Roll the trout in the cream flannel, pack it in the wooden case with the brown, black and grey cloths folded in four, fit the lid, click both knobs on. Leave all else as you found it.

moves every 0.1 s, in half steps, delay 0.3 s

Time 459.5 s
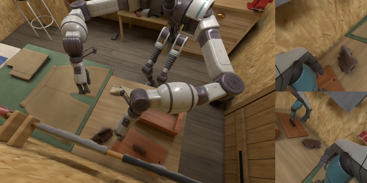C561 R423676349500600500504500400040t521528653i530588655m505588655e397639485 L478687287502600506550494586039t521472653i530411655m506412654e602639329

R494506483 L433526473506478496500
R489508483 L430530471508480497500
R487510482 L430532471507480498500
R487510484 L440536473505480498500e403506525
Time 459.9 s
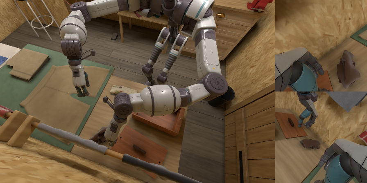C561 R422678344500600500504500400040t521528653i530588655m505588655e398640482 L463693281504599512533487594039t521472653i530411655m506412654e582641331

R487510484 L451538477505482498500e417500527
R486510486 L470538484504484500500e440508522
R488512487 L486540492503488499500e464516516
R490510488 L497546501
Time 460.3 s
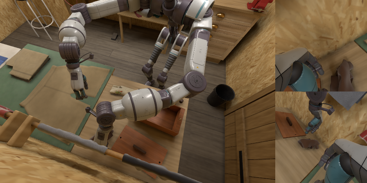C561 R419680341500600500504500400040t521528653i530588655m505588655e399641479 L451700276504598519520481596039t521472653i530411655m506412654e560642336

R492512488 L502548505498498499500
R490508488 L502544505
R490508488 L502536505
L502522505
